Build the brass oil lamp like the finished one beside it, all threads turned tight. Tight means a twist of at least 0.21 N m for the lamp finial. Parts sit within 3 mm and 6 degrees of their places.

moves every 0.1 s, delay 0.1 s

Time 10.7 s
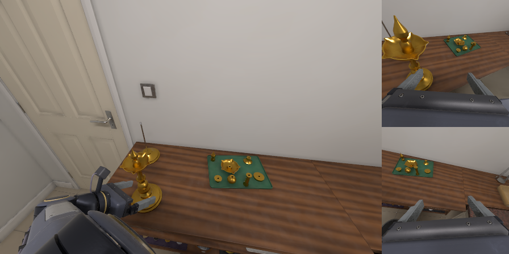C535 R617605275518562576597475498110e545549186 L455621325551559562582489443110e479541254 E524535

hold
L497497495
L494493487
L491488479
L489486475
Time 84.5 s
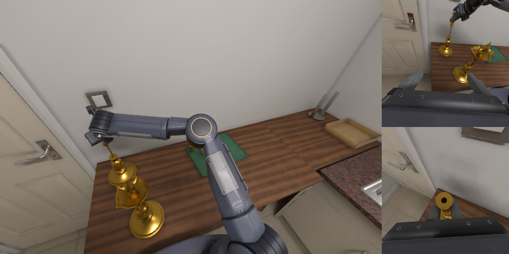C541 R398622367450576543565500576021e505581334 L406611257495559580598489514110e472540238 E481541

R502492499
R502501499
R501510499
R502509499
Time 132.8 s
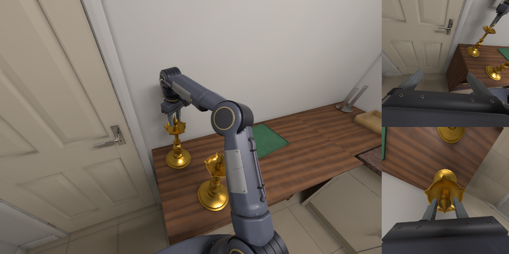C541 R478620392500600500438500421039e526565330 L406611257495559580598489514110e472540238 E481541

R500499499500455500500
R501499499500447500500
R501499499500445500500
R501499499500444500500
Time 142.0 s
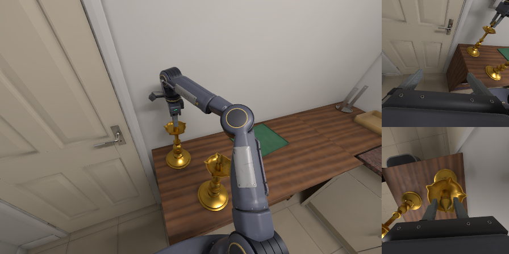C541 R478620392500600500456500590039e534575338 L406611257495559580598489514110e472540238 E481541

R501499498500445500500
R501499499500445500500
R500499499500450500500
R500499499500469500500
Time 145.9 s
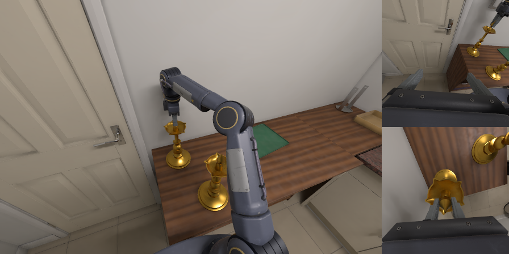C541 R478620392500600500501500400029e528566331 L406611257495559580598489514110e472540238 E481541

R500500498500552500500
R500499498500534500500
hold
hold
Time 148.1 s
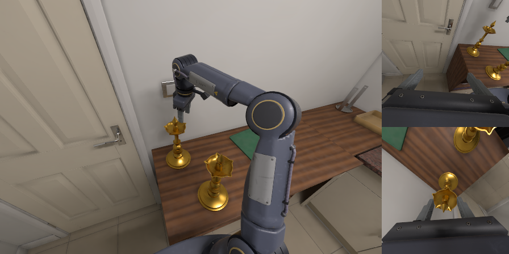C541 R494603379493598517461513409056e548547309 L406611257495559580598489514110e472540238 E481541

R537498469511493504500
R531498473509494503500
R525498478507495502500
R516499487504497501500
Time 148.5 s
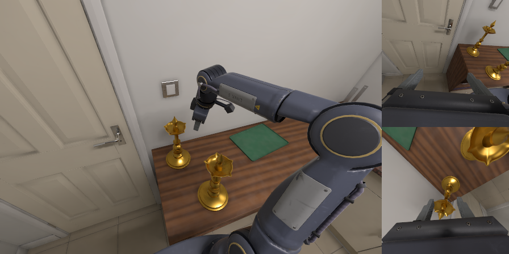C541 R508602368486594530468525408056e561541288 L406611257495559580598489514110e472540238 E481541

R507499494
hold
hold
hold
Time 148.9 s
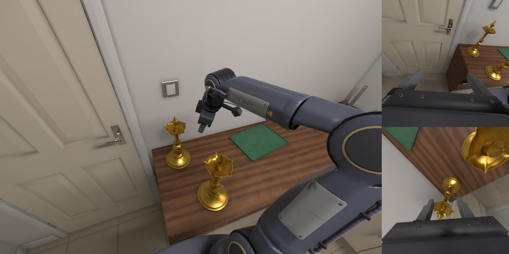C541 R510602367486594531469526408056e563541285 L406611257495559580598489514110e472540238 E481541

hold
hold
hold
hold
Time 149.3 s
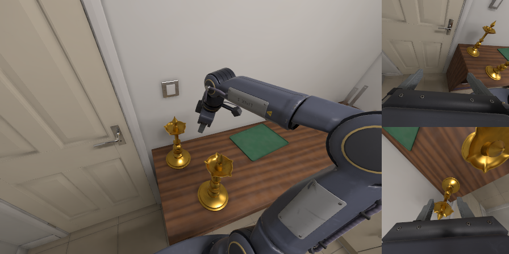C541 R510602367486594531469526408056e563541285 L406611257495559580598489514110e472540238 E481541

hold
hold
hold
hold
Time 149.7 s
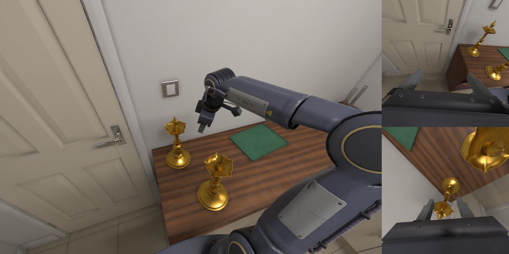C541 R510602367486594531469525408056e563541285 L406611257495559580598489514110e472540238 E481541

done
